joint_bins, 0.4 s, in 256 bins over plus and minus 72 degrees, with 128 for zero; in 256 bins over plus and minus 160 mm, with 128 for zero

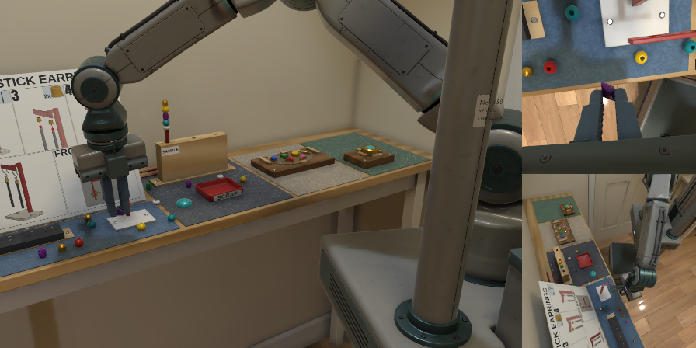R joints -53 46 25 82 -28 58 65, 296 549 72, 9 -3 -100, 37 -93 7, 12. Torso joints 472. Camera -543 447 455, 92 -16 -37, -17 -98 1

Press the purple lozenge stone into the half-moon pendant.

145 112 130 148 133 121 118 0 129
